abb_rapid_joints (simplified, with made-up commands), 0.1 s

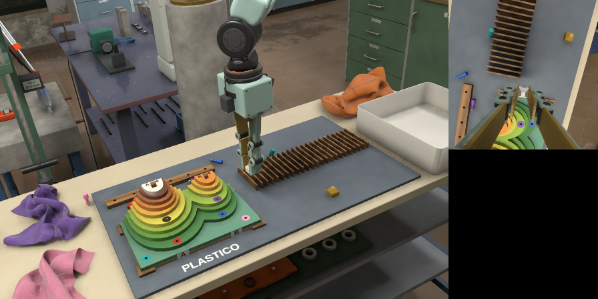R joints -22 48 105 -1 28 131, 737 287 118, -1 -1 -100, -95 32 1, 23. Torso joints 240. Camera 116 1029 751, 59 -62 -52, -75 -65 -9
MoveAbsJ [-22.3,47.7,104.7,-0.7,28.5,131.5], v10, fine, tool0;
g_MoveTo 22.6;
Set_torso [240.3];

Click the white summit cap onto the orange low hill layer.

MoveAbsJ [-23.7,49.3,97.8,-0.2,32.6,133.9], v400, fine, tool0;
g_MoveTo 12.2;
